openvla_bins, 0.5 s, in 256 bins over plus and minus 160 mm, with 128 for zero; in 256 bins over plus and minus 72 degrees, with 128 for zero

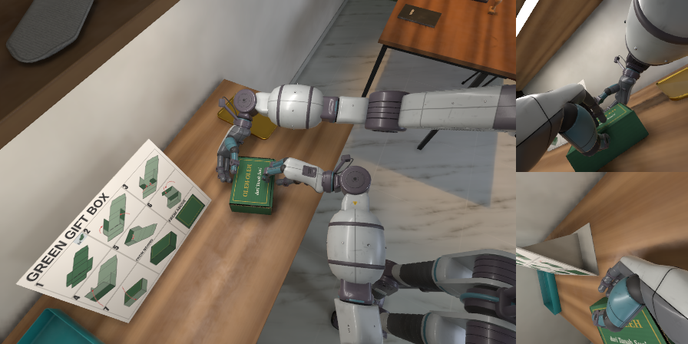R -95 5 862, 9 86 -49, -52 46 72, 40, tips 22 28 153, 30 88 154, 6 87 154. L 57 22 855, -57 28 77, 79 45 42, 25, tips 21 -36 153, 30 -82 154, 6 -82 154. Base. Camera 830, -3 -50 -87

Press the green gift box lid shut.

124 124 130 128 128 128 86 128 128 128 128 128 128 128 128 128 137 128 120 123 143 106 60 128 129 128 128 128 128 128 128 128 128 128 128
